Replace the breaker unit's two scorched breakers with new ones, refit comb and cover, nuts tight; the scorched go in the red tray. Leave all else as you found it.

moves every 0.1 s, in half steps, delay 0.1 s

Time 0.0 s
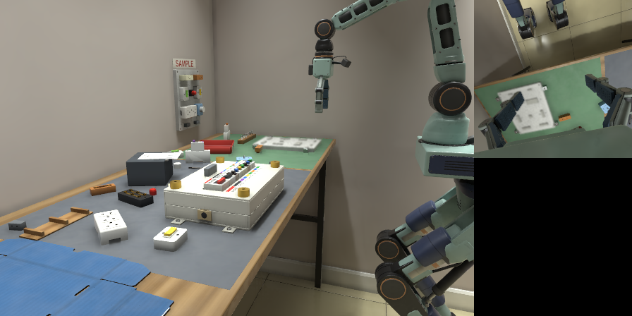C514 R572537581500600500467500406138e649437553

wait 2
R500502500e498494500
Re494486501
Re492480503
Re490476504
Re488472504
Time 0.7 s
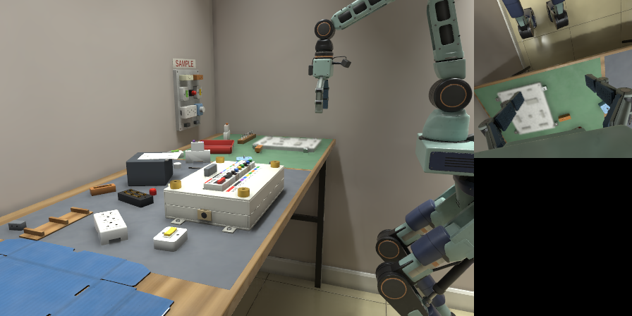C514 R572537581500600500467500406138e648435554

Re486468504
Re485466506
Re483464507
R502502500e483464505
Re483464505
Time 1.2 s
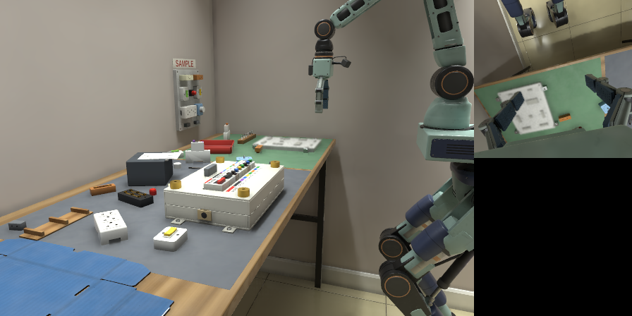C514 R572537581500600500467500406138e644426555

Re481464507
R500498500e481466507
Re483470505
Re484474504
Re486480504
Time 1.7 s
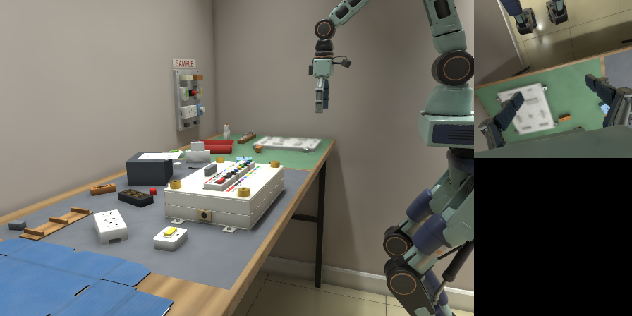C514 R572537581500600500467500406138e639417557

R500498502e490484504
Re494488503
hold
hold
hold
hold
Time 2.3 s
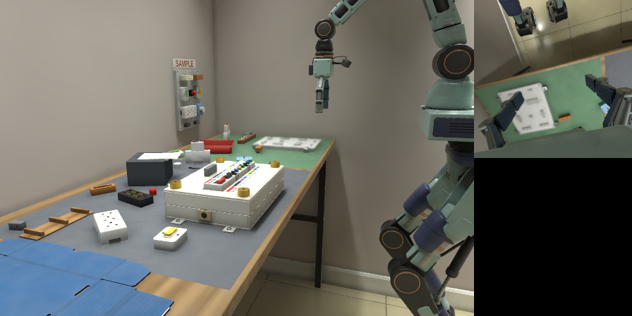C514 R572537581500600500467500406138e636413558

R498500502500514500500
R495502509500530500486
R489502518500554500500
R484504525500578500474
R482504527500596500500
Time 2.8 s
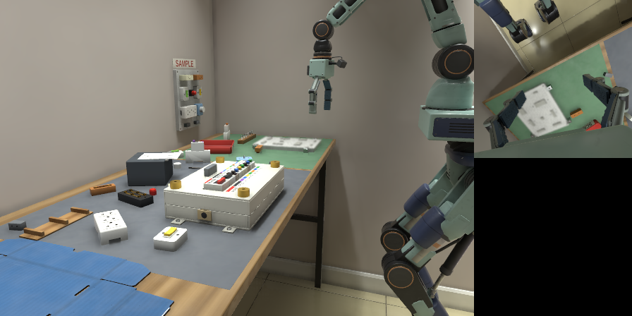C514 R571537583500600500446500416131e635414558

R482506529500606500480
R481504531500606500500
R479506534502608500480
R479506534502608502500
R481506531502610502481
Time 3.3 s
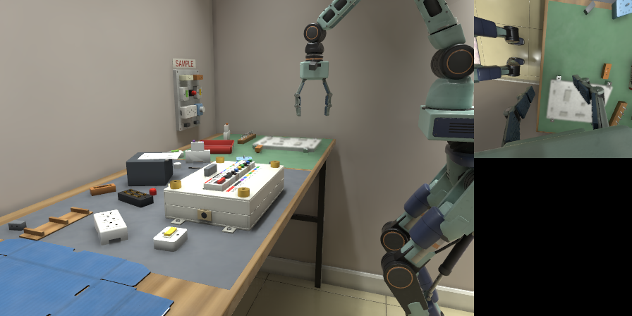C514 R565539592501600500400501507088e627417557

R481504533500608502500
R479506532500608500481
R481506531500608500500
R481506531502606500481
R481506533502606502500
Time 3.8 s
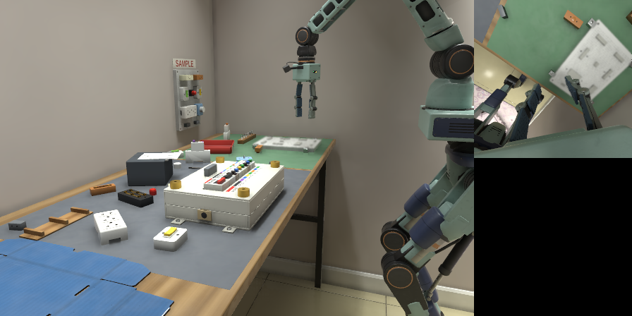C514 R560541600501600500446501584062e617422556

R481506531500606502481
R482504529500600502500
R484504525502588500491
R489504518502564500500
R492502511500540502500
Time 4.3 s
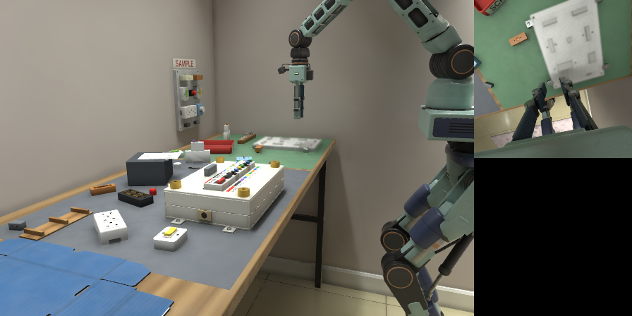C514 R554542608500600500543500590036e608429553

R497500507500520502500
hold
hold
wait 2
B500502500
B501505500
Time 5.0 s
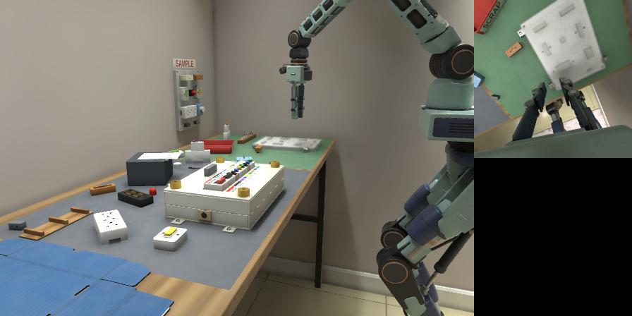C514 R553542609500600500554500584036e606431552

B502508500
B502510500
B502513500
B503516500
B504518500
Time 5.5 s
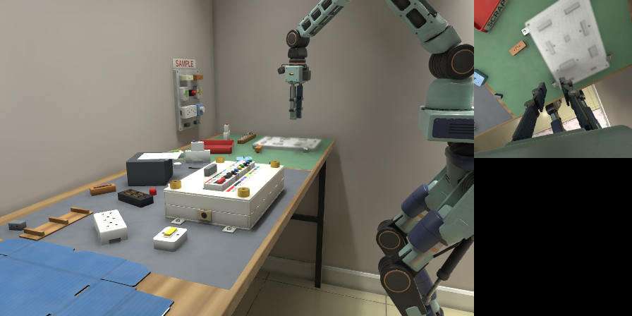C514 R551542605500600500554500584036e604431548

B504519500
B504521499
B505524499
B506527500
B506529500
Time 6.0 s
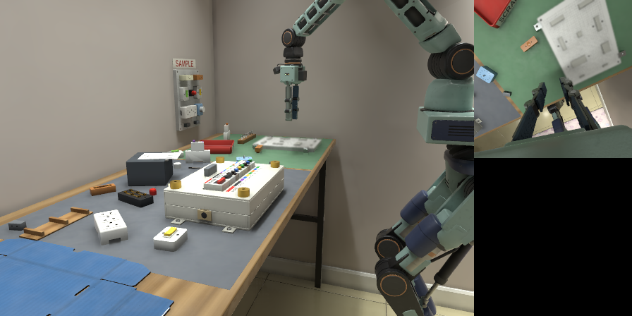C514 R545542596500600500554500584036e598431539

B506530500
B506531500
B506532500
B507535499
B507536499
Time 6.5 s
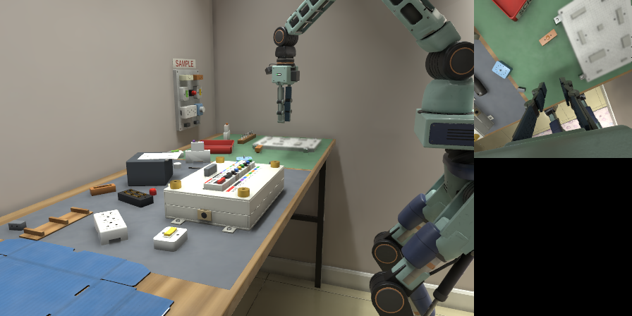C514 R537542581500600500554500584036e589431524

B508537500
B508538500
B508538499
B508539499
B508540500
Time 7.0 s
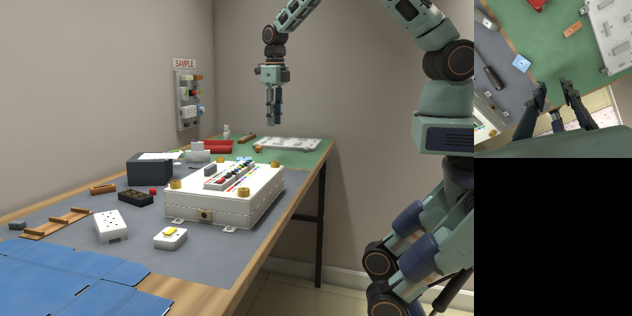C514 R526542564500600500554500584036e578431507

B508540500
B508539500
B508540499
B508539499
B508539500
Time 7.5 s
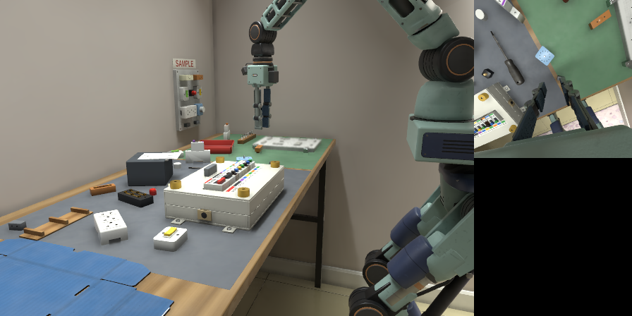C514 R514542545500600500554500584036e567431488

B507539500
B507537500
B508537499
B508536499
B507535500
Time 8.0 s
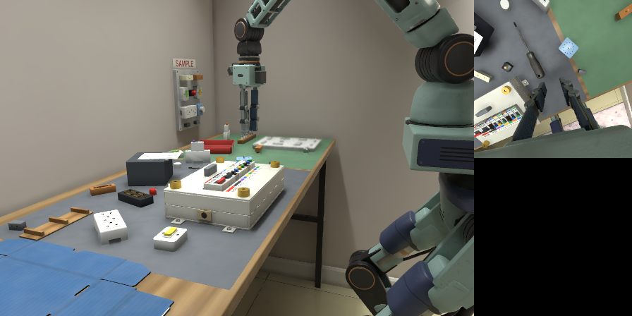C514 R503542527500600500554500584036e556431470

B506533500
B506531500
B506530499
B506529500
B505526500
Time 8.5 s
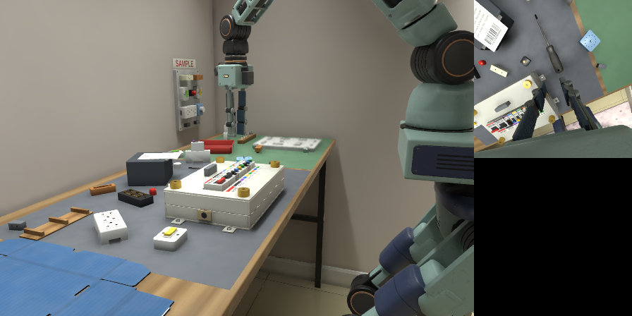C514 R495542513500600500554500584036e546431454

B505524500
B505522499
B504520500
B503518500
B503515500
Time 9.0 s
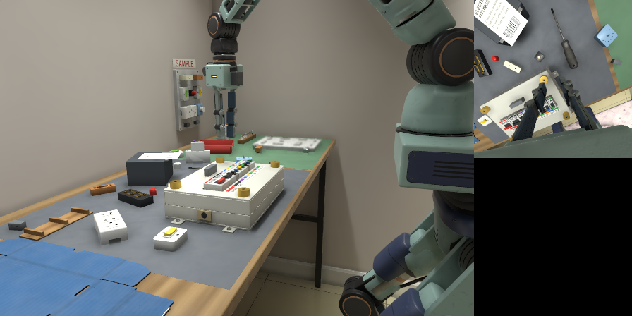C514 R487542500500600500555500584036e539431443

B503513500
B502511500
B501508500
B501505500
hold
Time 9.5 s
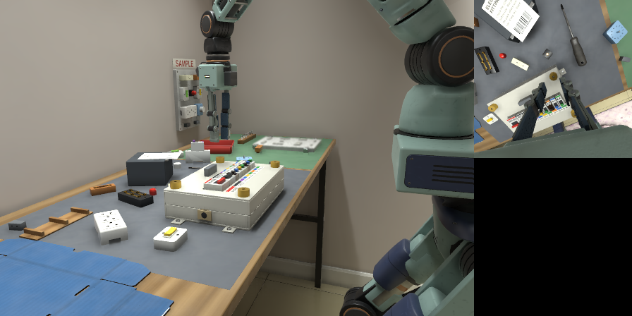C514 R484542494500600500555500584036e536431437

hold
hold
hold
hold
R500506500500502500500
R500514502500506500500
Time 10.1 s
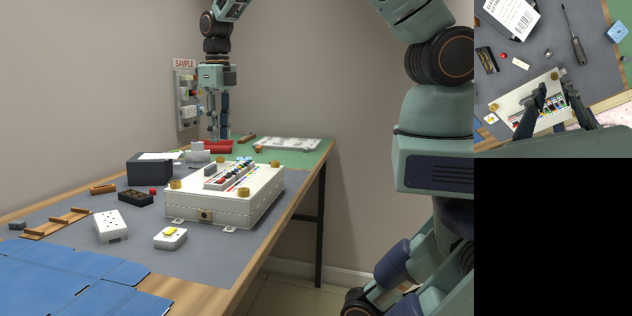C514 R483542494500600500555500584036e535431437

R501526504500512500500
R501538504500516500500
R501544504500516500500
R501544504500516500500e475526496
R501536504500512500500e474526490
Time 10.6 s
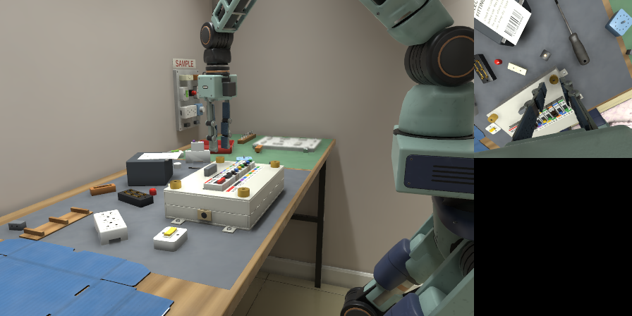C514 R483550495500600500564500577036e532435437

R500530502500508500500e481520493
R500520502
R500512500
hold
hold
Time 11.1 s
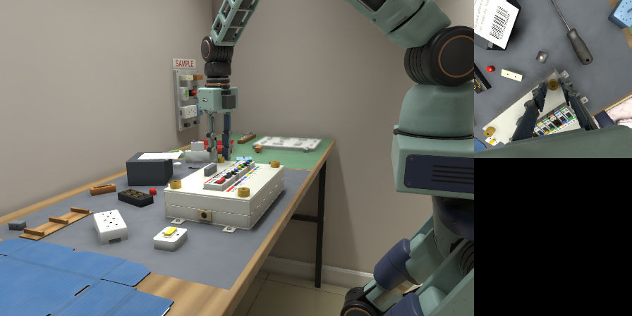C514 R483557495500600500569500573036e527439436

R500500500500500500476
hold
hold
R500500500
hold
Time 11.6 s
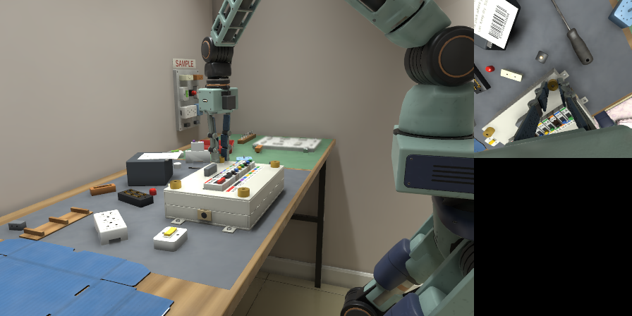C514 R483558495500600500569500573024e527439436

hold
hold
hold
R500500500500470500500
R500500500500436500500
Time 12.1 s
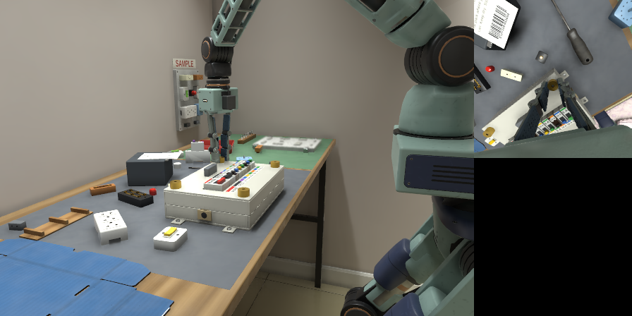C514 R483558495500600500569500573023e527439436

R500500500500410500500
R500500498500394500500
R500500498500388500500
R500500498500388500500
R499500496500388500500
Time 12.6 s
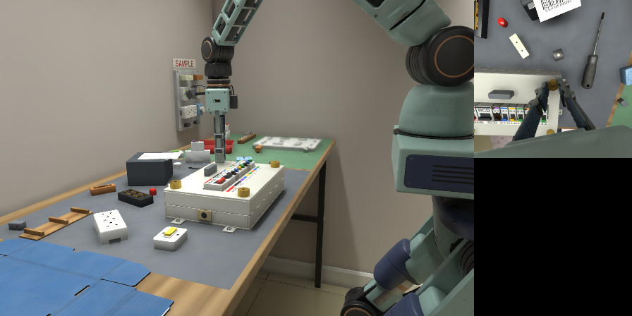C514 R483557496500600500493500600023e531436443

R499500496500390500500
R499500496500388498500
R499500494500388498500
R499500494500386500500
R499500494498388500500
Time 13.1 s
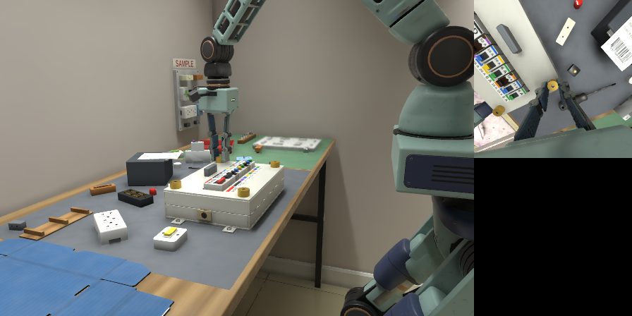C514 R483557496500600501415499553023e536433451

R499500492498386498500
R499500492498388498500
R501500492498388498500
R501500492498388498500
R501500492498388498500
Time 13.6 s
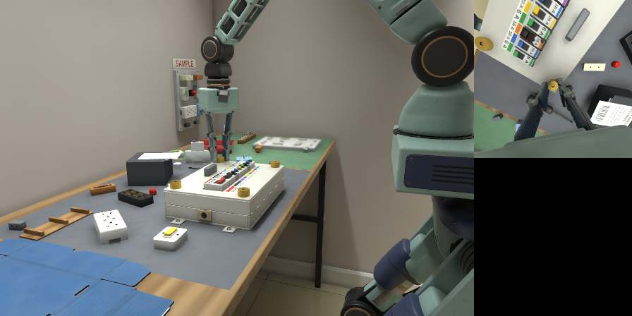C514 R483557496499600501418500443023e541431459

R501502492498388498500
R501502492500388498500
R501502492500388498500
R501500492500386498500
R501500492500388498500
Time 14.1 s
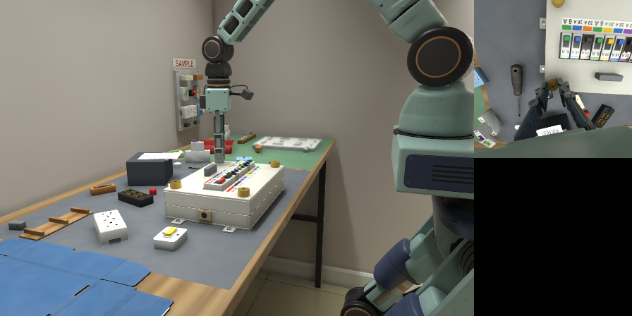C514 R483557496499600501508501400023e546432468

R501500492500390498500
R501500492500390498500
R501500492498390500500
R498500490498388500500
R498500490498388500500
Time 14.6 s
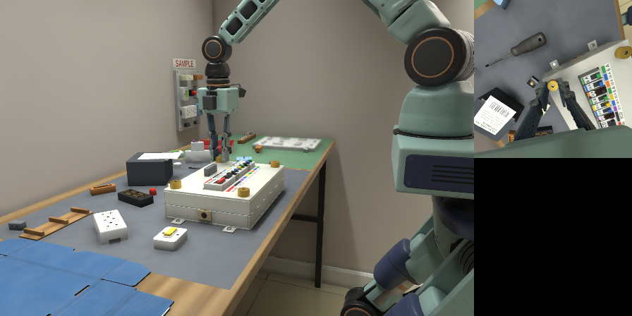C514 R483557496500600501590501457023e550434476

R498500490498388500500
R498500490498388500500
R498500490498388500500
R496500490498386500500
R496500488498392498500
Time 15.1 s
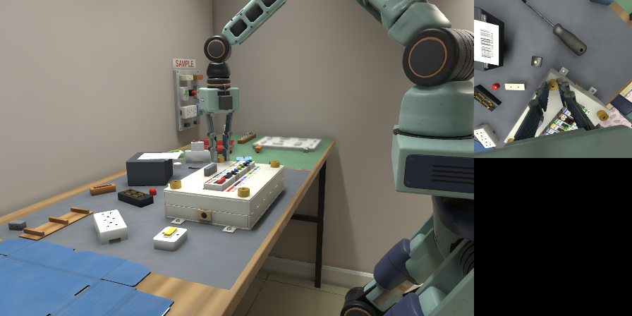C514 R484557496499600501582500557023e555437485

R496500488498408498500
R496500488498434500500
R496500488498462500500
R496500488498486500500
hold
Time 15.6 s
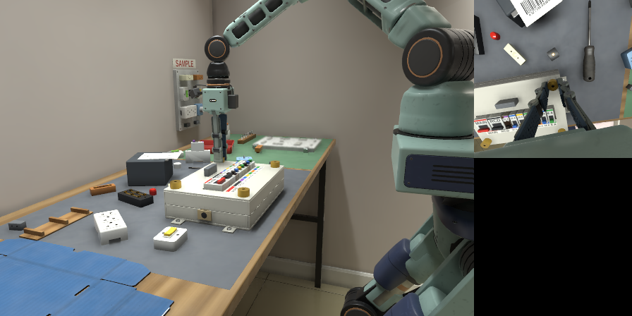C514 R484557497500600501524499597023e558441491

hold
R496500486498502500511
hold
R496500490498500500500
hold
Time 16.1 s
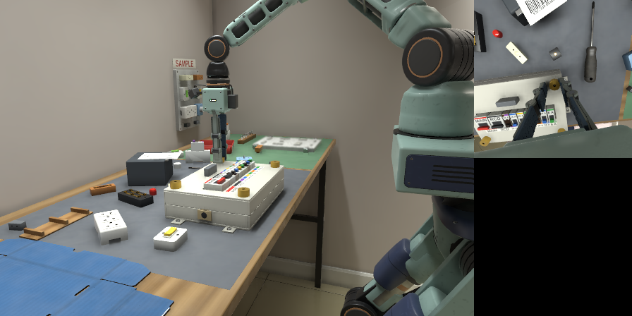C514 R483557496500600501523499597031e558441491

R499502496498506500500
R499502496498534500500
R499502496498566500500
R501502496500594498500
R501502496500610498500
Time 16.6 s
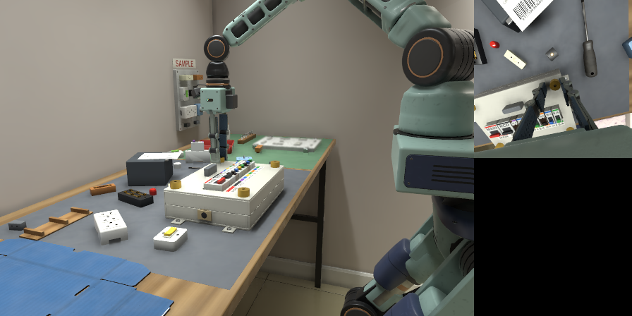C514 R483557496499600500545500589035e557440489

R502502498498618500500
R502500500498622500500
R500500500500620498500
R500500500500616498500
R500500502500618500500
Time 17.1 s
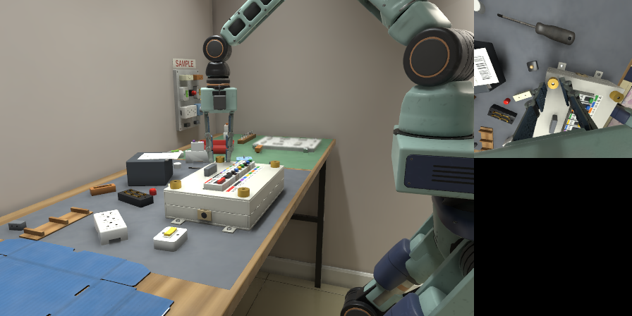C514 R483557495499600500599501514034e552435480

R502500502500620500500
R500500500500618498500
R498500502500618498500
R500500502500618500500e484496472
R502500502500618500500
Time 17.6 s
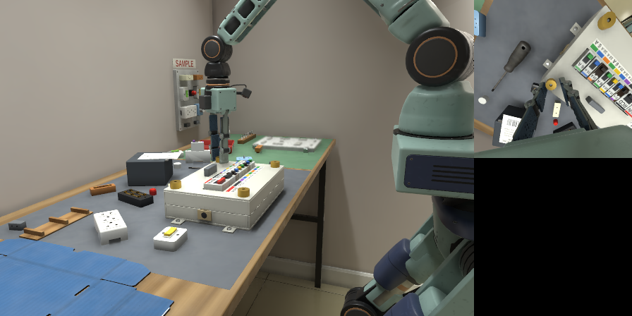C514 R483557495500600500547500412034e547432471

R502500500500616500500
R500500500500616500500
R500500500500618500500
R500500502500618500500
R500500502500618500500
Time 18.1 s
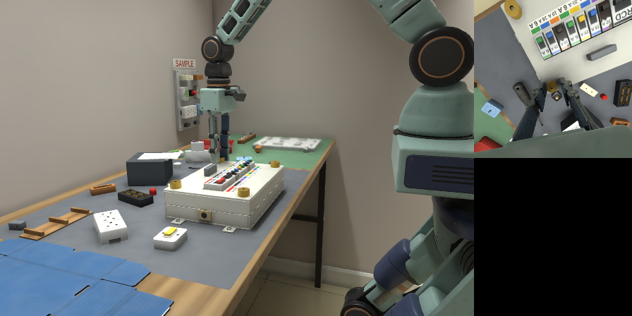C514 R483557495499600500451500413034e543431462

R500500500500616500500
R500500500500618500500
R500500500500616500500
R500500502500616500500
R500500502500618500500
